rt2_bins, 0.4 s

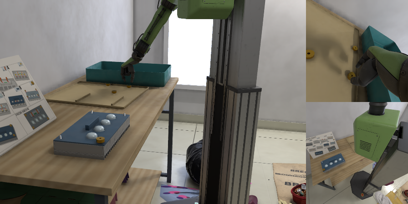R 191 -618 52, -4 2 -100, 63 -78 -4, 20, tips 15 23 125, 15 71 125, 6 44 74, -10 40 66. Base. Camera 624 1163 461, -30 -91 -28, -95 31 2

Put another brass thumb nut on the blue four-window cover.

0 125 128 110 127 123 129 203 128 128 128 128 128 128 128 128 128 128 128 128 128 128 128
